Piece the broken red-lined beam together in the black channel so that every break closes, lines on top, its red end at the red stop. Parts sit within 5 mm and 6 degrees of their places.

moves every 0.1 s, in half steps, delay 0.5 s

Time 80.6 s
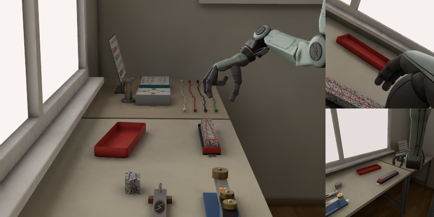C513 R553599721484597483401484503060t519517649i531595650m509596650r487548580e626551656

hold
hold
hold
hold
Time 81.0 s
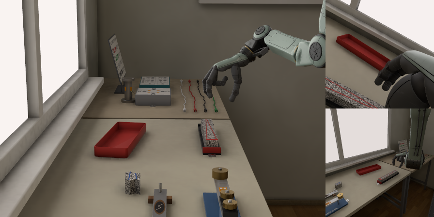C513 R553599721484597483401484503060t519517649i531595650m509596650r487548580e626551656

done
